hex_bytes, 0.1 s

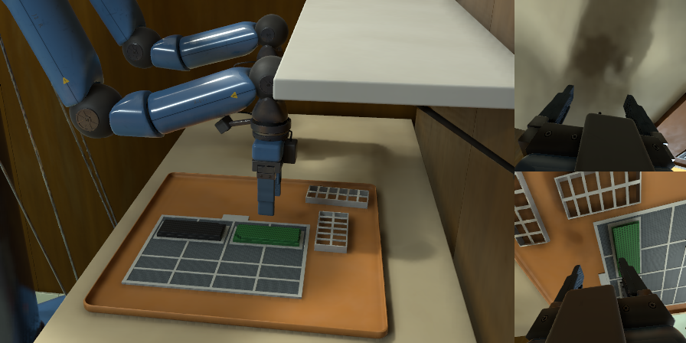R 22 491 959, -1 100 0, -18 0 -98, 67. L 32 487 1329, 0 100 0, 7 0 -100, 94. Base. Camera 546, 0 42 91, 100 0 0

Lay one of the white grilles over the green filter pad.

8E87397FD7F280A811496800800800800800800000800800800
